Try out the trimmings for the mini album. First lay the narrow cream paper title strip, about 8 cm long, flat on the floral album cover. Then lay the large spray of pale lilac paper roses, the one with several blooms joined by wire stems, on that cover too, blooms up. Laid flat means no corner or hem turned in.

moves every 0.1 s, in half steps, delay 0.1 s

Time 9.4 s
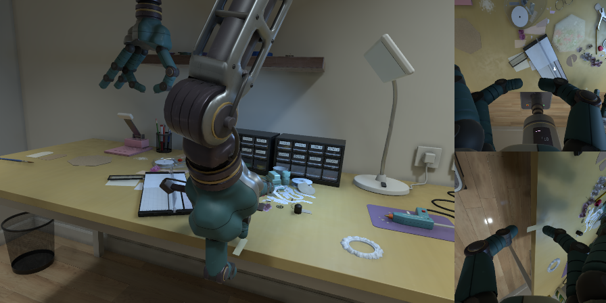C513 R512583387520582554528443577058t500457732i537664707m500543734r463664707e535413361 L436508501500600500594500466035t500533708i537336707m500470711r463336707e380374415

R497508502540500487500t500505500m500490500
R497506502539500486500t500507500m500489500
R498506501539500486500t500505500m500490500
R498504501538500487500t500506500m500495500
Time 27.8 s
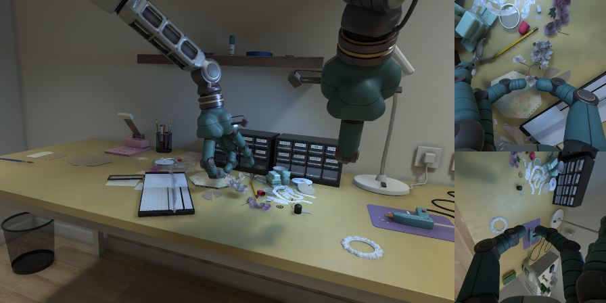C513 R570527407522577560527436572022t500474732i537664707m500524734r463664707e531369294 L503574487523597499462508408020t500528708i537357722m500479710r463357722e404431432

L476494521502464499500t500497499m500503499
L476494521502464499500i500502501r500502501
L477494520500464500500i500504503m500504499r500504503
L476496521502464499500i500506503r500506503
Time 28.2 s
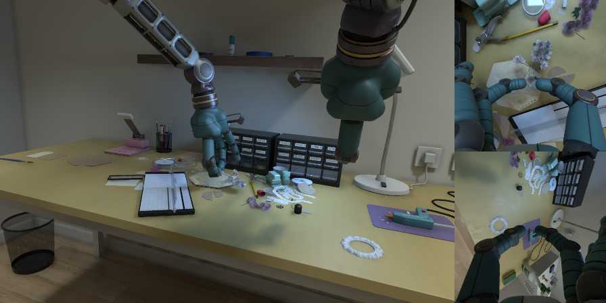C513 R570527407522577560527436572022t500474732i537664707m500524734r463664707e531369294 L498574492523597506489509401020t500527708i537359724m500479711r463359724e404425431

L476496521502464499500t500497499i500506503r500506503
L474496519502464499500
L476494521502466499500
L476494521502466499500
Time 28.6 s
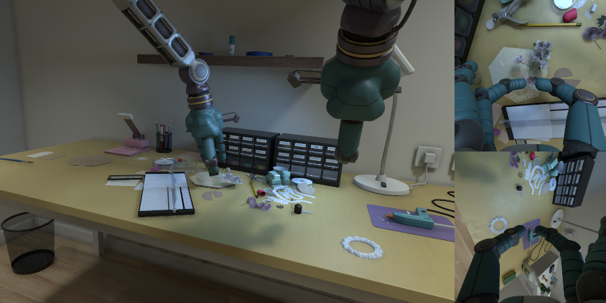C513 R570527407522577560527436572022t500474732i537664707m500524734r463664707e531369294 L493574497522597513516509402019t500527708i537364726m500479711r463364726e406420429

L477496520503464500500
L477496520503464500500i500501501r500501501
L478498521503464500500
L479502518503464500500
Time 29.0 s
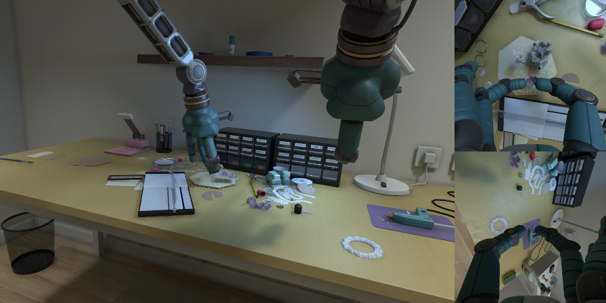C513 R570527407522577560527436572022t500474732i537664707m500524734r463664707e531369294 L489574501518597518539510409019t500526708i537364727m500479711r463364727e410418426

L482508513503468500500e528512484
L487518510503480500500
L489526508
L495526504
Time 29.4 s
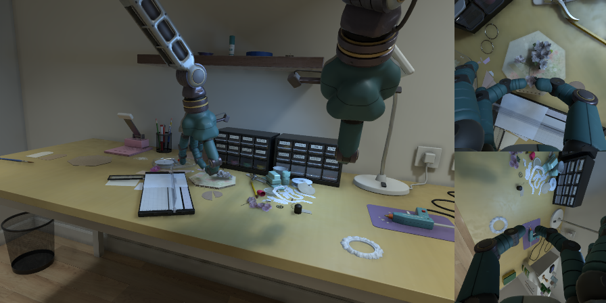C513 R570527407522577560527436572022t500474732i537664707m500524734r463664707e531369294 L486579504515597522554511416019t500526708i537365727m500479711r463365727e414421424

L497522500i500499500r500499500
L498518497i500496498m500503499r500496498
L498512497i500494496r500494496
L496506498i500494496r500494496
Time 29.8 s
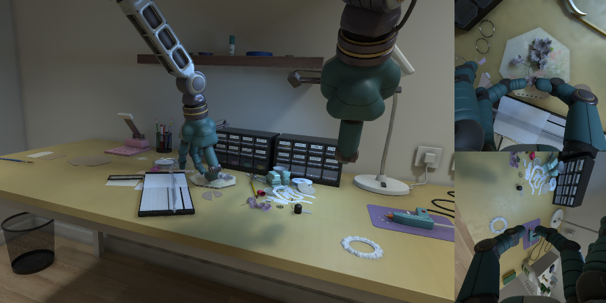C513 R570527407522577560527436572022t500474732i537664707m500524734r463664707e531369294 L486583504515596522553511416018t500526708i537361725m500479711r463361725e414424425

L497500500i500494497r500494497
hold
hold
Lt500499499i500500499m500502499r500500499
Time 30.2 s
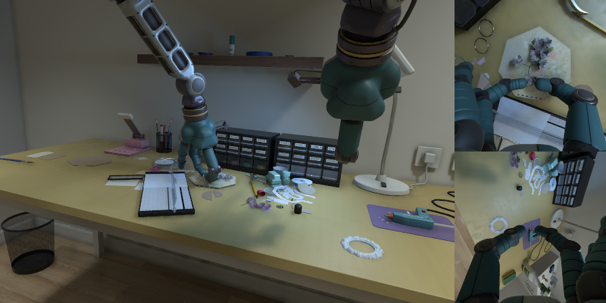C513 R570527407522577560527436572022t500474732i537664707m500524734r463664707e531369294 L486583504515596522553511416018t500526708i537356722m500479711r463356722e415424425

Lt500499500i500501500m500501500r500501500
Lt500501500m500499500
Lt500502500m500498500
Lt500503500m500497500
Lt500503500m500497500
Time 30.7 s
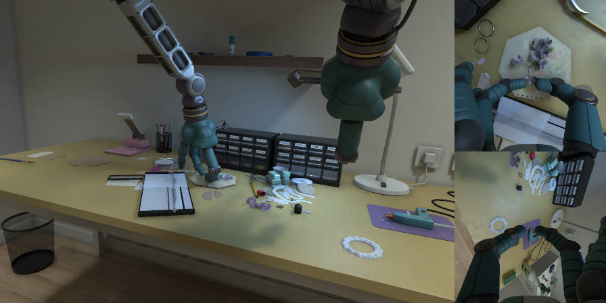C513 R570527407522577560527436572022t500474732i537664707m500524734r463664707e531369294 L486583504515596522553511416020t500527708i537356722m500478711r463356722e415424425

Lt500507500i500491494m500492500r500491494
Lt500507500i500485490m500491499r500485490
Lt500505500i500484488r500484488
Li500489491r500489491
